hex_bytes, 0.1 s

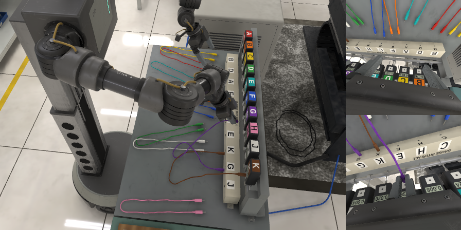R 250 1001 713, 50 86 -6, 11 0 99, 11. L 165 952 1045, 51 84 -19, 35 0 94, 110. Base. Camera 1178, 0 81 59, 100 -1 0

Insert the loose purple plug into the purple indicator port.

800800800800800800FFE800800800800800800000800800800
